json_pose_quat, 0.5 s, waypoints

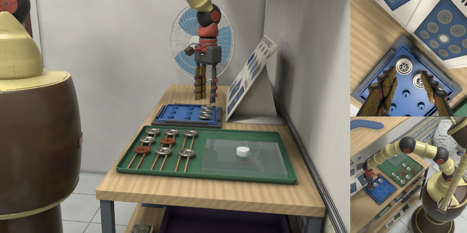R 610 260 73, 0 0 -100, 53 -85 0, 52. Camera 394 -989 388, 8 95 -30, 100 -8 0
{"arm": {"position": [0.610, 0.260, 0.073], "rotation": [0.001, 0.962, 0.274, 0.001], "gripper": 0.052}}

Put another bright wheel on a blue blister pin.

{"arm": {"position": [0.554, 0.070, 0.083], "rotation": [0.001, 0.972, 0.236, 0.000], "gripper": 0.058}}
